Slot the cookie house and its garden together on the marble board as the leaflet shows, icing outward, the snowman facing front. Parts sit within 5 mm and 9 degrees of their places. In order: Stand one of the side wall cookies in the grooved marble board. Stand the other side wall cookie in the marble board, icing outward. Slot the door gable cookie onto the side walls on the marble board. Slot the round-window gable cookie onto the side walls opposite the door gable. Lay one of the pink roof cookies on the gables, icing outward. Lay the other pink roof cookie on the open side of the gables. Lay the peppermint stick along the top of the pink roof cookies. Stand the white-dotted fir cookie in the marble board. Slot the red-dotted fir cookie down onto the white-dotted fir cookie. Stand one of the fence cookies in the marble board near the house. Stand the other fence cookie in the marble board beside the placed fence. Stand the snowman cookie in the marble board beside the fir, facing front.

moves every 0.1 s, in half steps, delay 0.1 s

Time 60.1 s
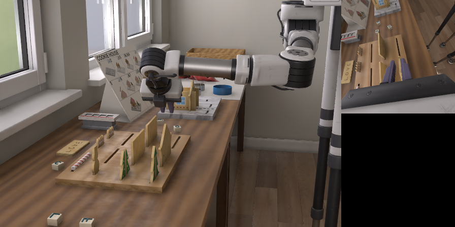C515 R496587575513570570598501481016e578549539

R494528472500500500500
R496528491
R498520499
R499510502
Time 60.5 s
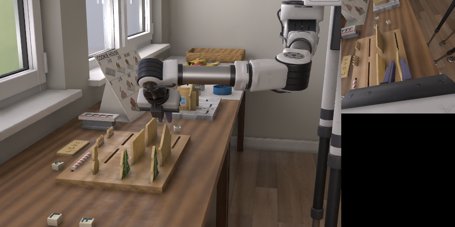C515 R495593571513570570598501481016e577551540

hold
hold
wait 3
R501504503
R500508507
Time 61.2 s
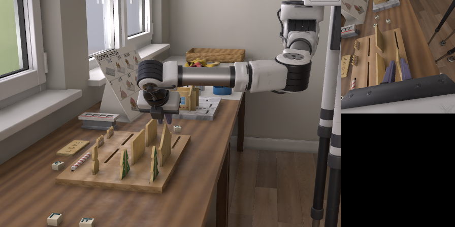C515 R495593571513571570598501481016e577552540

R500516512499500497500
R499524513
R500532514
R502534515
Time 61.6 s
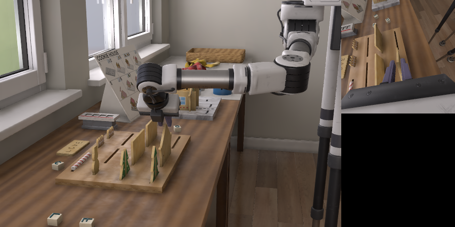C515 R495597574514570570598499481016e577554541

R503532514
R502526511
R501516506
R501508503
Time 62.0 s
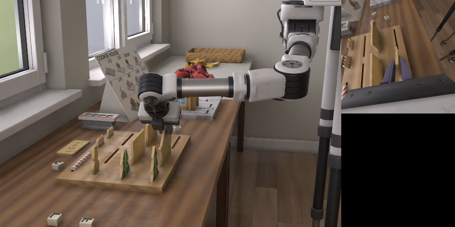C515 R495603576514570570598499481016e577557541

hold
R500502500
R500500500500500500492
R500500500
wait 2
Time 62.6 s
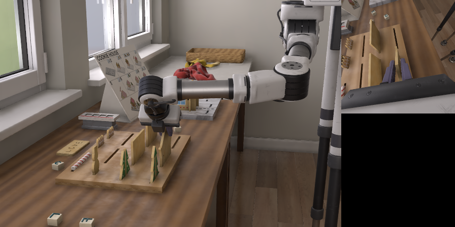C515 R495604577514571570598499481016e577558541

hold
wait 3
R500496500
R500492500
R500482500
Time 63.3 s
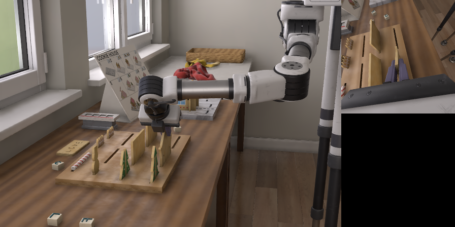C515 R495604577514571570598499481007e577557541

R500472500
R502458504
R501450513e500472493
R502450534e502474494
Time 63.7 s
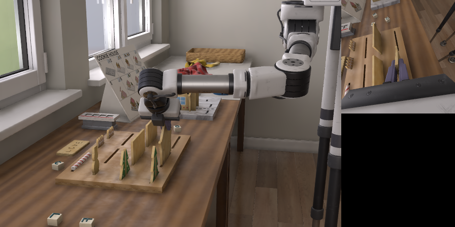C515 R496597577514571570598499481007e578553540

R501458558e499484497
R502468582e496492500
R501478598
R503484606
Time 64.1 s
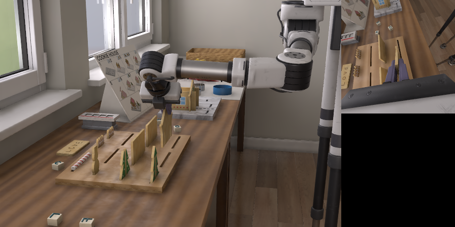C515 R496589591514571569598499481007e577551540

R504484609
R504484609
R503484611
R503486611
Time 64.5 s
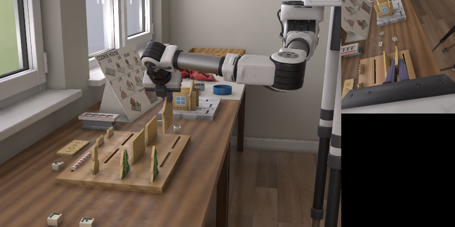C515 R497585615514571569598499481007e571551542

R503486611
R504484609e451486521
R504484609
R506486610
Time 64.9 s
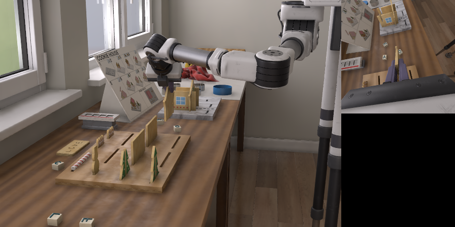C515 R497582638514571569598499481007e561548547

R503486611
R503484611
R503484611502502501500
R504484609
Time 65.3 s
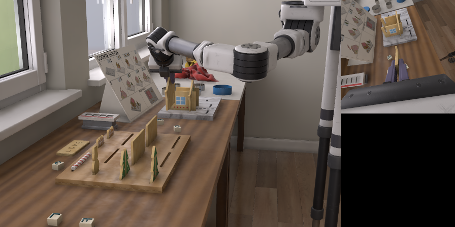C515 R498579662514570569598499481007e547546556

R504484609
R503486611
R503486611
R504486609
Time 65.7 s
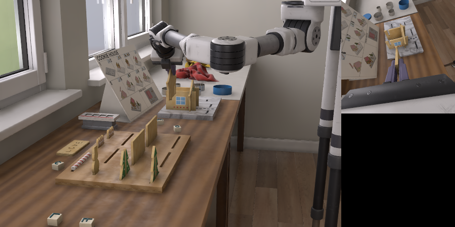C515 R499576683515570570598499480007e536542565

R504484609
R503484611
R503484611
R504486609
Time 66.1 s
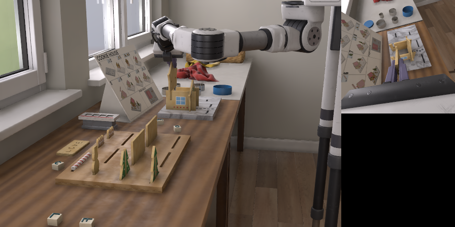C515 R499573710515570570598499480007e521537588

R503490604
R503502588
R502516568
R499524542
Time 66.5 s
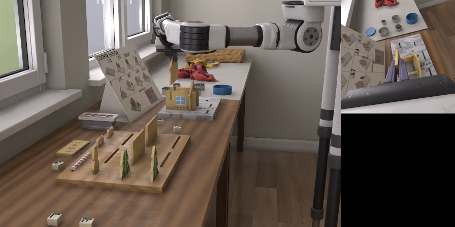C515 R500572731515570570598499480007e516535605

R499526521
R500520507
R500512500
hold
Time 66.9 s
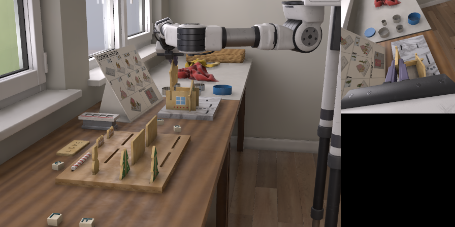C515 R500577735515570570598499480007e515537607

hold
R500498500
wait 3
R497502501
R497508501
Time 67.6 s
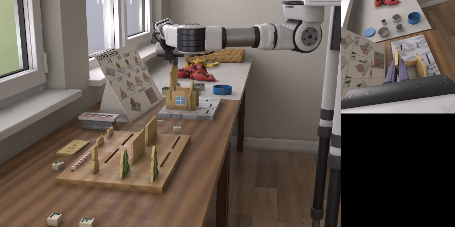C515 R500577735515570570598499480007e515537607

R497518501
R497526501
R497534501
R498538499
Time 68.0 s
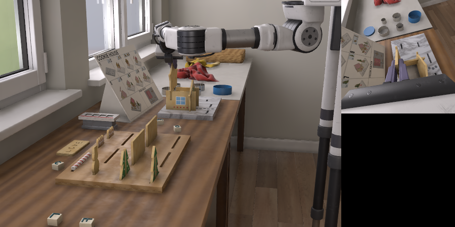C515 R499581735515570570598499480007e515540608

R498536499
R498526499
R500516500
R500508500
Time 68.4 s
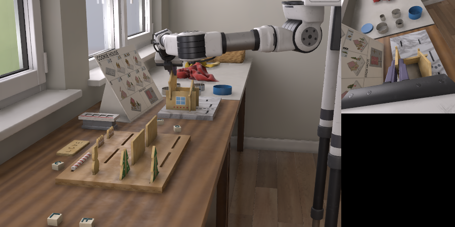C515 R499588735515570570598499480007e515543608

hold
hold
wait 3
R500502500
R501504498
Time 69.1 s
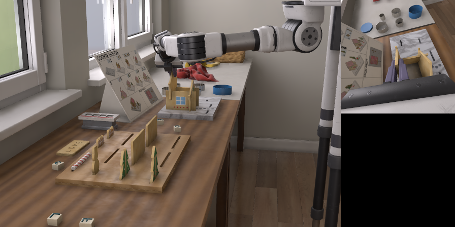C515 R499589735515570570598499480007e515543608

R501506498
R501506498
R500508500
R498510499
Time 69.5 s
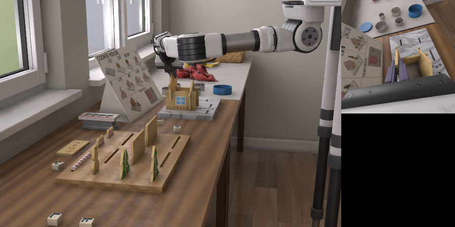C515 R499590735515570570598499480007e515544607

R498510499
R500510500
R500510500
R500510500
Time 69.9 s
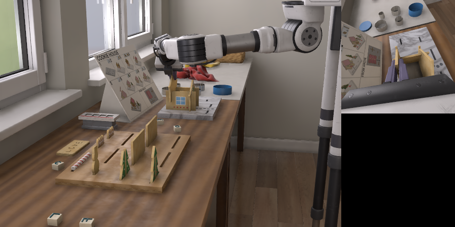C515 R499592735515570570598499480007e516545608

R501510498
R501512498
R500512500
R500510500
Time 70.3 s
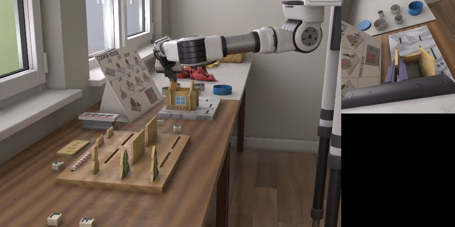C515 R499595735515570570598499480007e516546607

R500508500
R500510500
R500510500
R500510500
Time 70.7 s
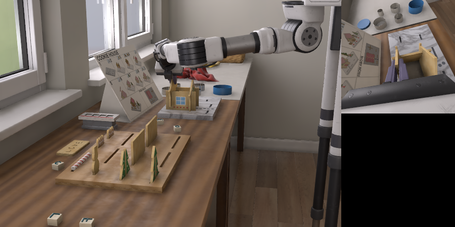C515 R499597735515570570598499480007e516548608

R500510500
R500510500
R500510500
R501510498
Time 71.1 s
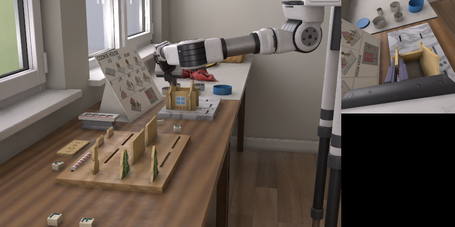C515 R499599735515570570598499480007e516549608

R501508498
R500504500
R500502500
hold
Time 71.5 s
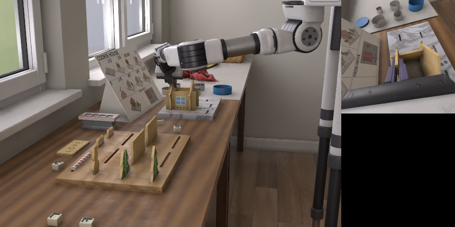C515 R499600735515570570598499480007e516549608

hold
hold
R500500500500500500503
hold
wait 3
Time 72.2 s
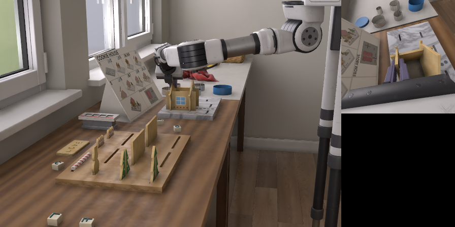C515 R499600735515570570598499480010e516549608

hold
R500500500500500500506
hold
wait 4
R498496499
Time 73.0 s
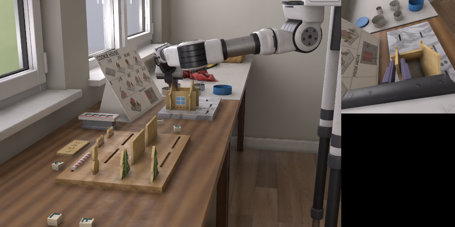C515 R499600735515570570598499480016e516549608

R498488496
R498476489
R496464483
R496454473e502466475
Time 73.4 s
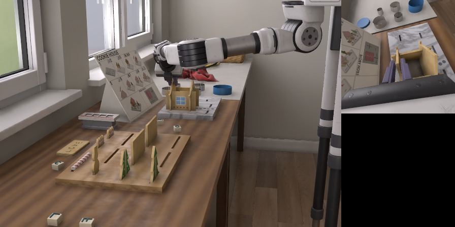C515 R499596733515570570598499480016e516547606

R493450462497500501500e504464467
R490458441e510476454
R488474426497500501500
R485490408497500501500
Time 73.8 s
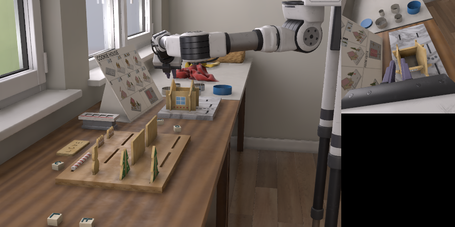C515 R497587721514571569598500481016e518541596

R484500395496500500500
R484506388496500500500
R484508388496500500500
R481510388494502501500
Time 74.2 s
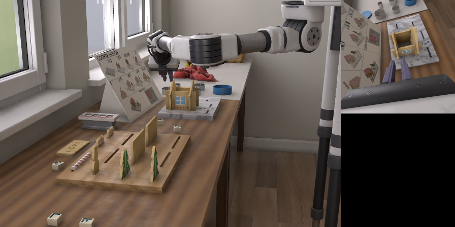C515 R493588698513573567598499481016e527542578

R483508389494502501500
R484508388494500501500
R484508388
R483508389494500501500
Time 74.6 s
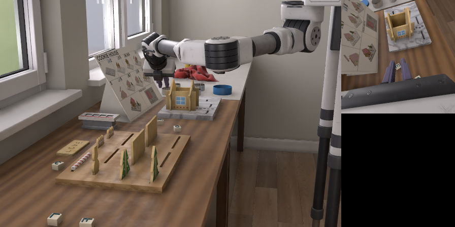C515 R490589673513575564598500481016e537544564

R481508388494500501500
R481508388494500501500
R482508387496500500500
R484508388496500500500
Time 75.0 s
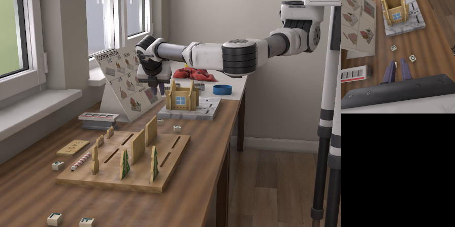C515 R486591649512578562598500481016e548544555

R483508389494500501500
R483508392494500501500
R484510395494500501500
R487520413496500500500
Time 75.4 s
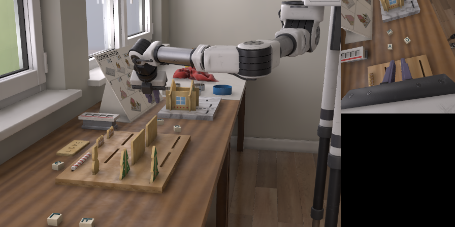C515 R483593626511580559598500481016e556545549

R490528437496500500500
R495532463
R498530485
R501522498
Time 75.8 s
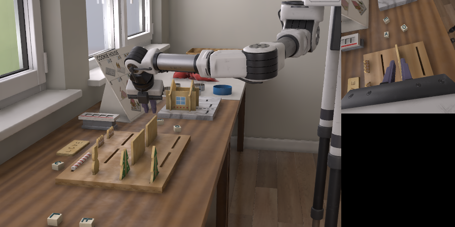C515 R482599617511581558598500481016e558547548

R499512502
R499504502
hold
hold
hold
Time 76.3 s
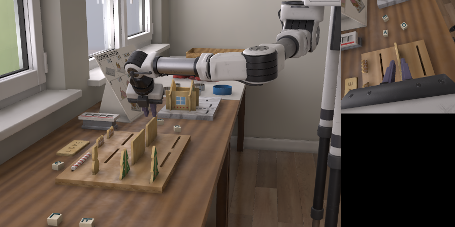C515 R482601617511581558598500481016e558548548

hold
R502504501
R501508503
R501518506
R502526508
R502534511
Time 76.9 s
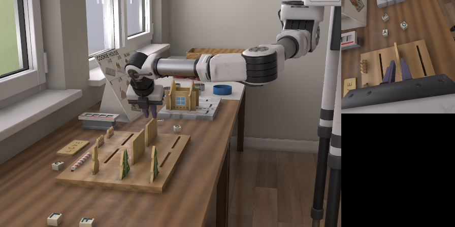C515 R482603618511581558598500481016e558550548

R502536511
R501532510
R500526507
R502516504
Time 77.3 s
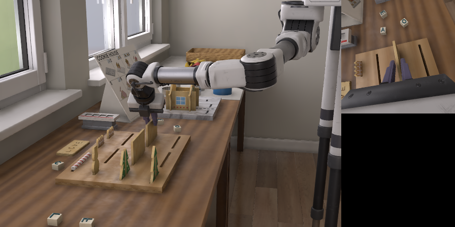C515 R482610620511581558598500481016e557553550

R502510501
hold
hold
R499500502500500500492
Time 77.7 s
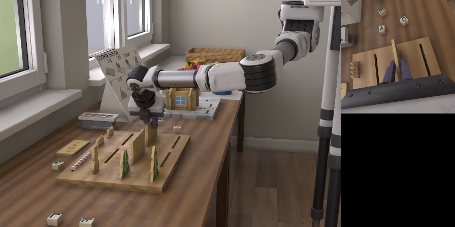C515 R482612620511581558598500481016e557554550

hold
hold
hold
hold
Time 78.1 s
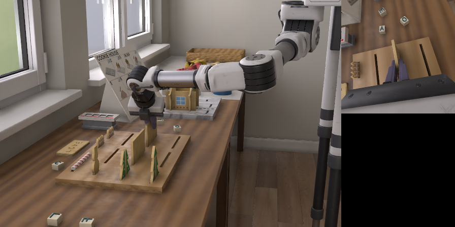C515 R482612621511581558598500481007e557554550

hold
R500496500
R500492500
R501482498
R500472500
R501460503499500502500
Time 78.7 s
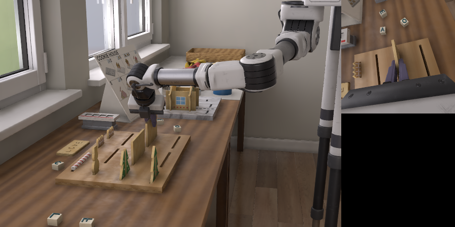C515 R482609620511581558598500481007e557552549

R501452506498498503500e503466492
R504452517495494504500
R504458527493488507500
R506470542488482511500
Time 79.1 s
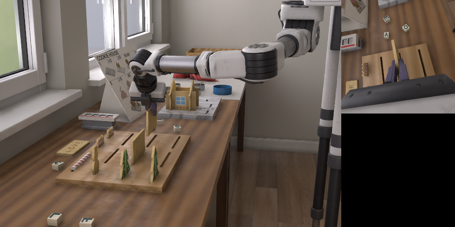C515 R483599624506583555599503486007e558545548

R508480550483476515500
R509488556480474516500
R510490559481472514500
R511492561481472514500
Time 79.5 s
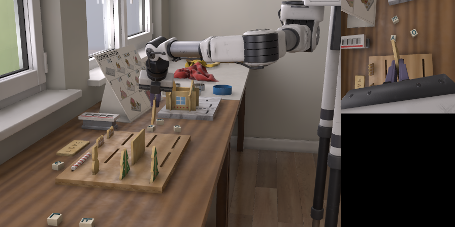C515 R485596635487590542599513503007e556533548

R512494560481472514500
R512492560483470513500
R512492560483468513500
R512492562483468513500
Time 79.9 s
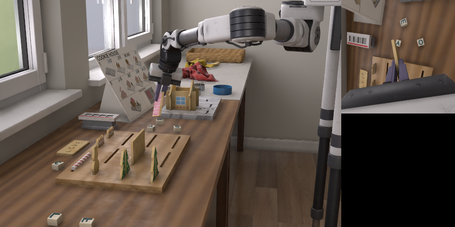C515 R487595648471592525595524522007e547519557

R513490565484468511500
R515490566485466512500
R515490566487466513500
R515490569489466514500
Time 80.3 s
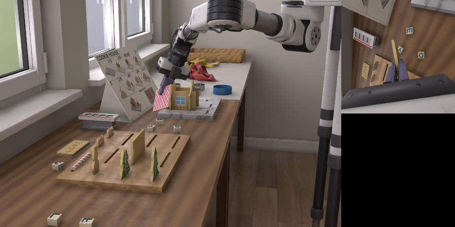C515 R490593662459591506585535540007e532513575

R518488573490466512500
R519488574490468515500
R520488577490468515500
R520488579491468518500
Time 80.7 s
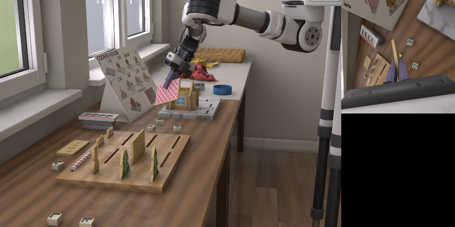C515 R494590678451586488569547555007e521511600

R523488583493470522500
R522486585495472523500
R521484589494472525500
R523484591493474526500
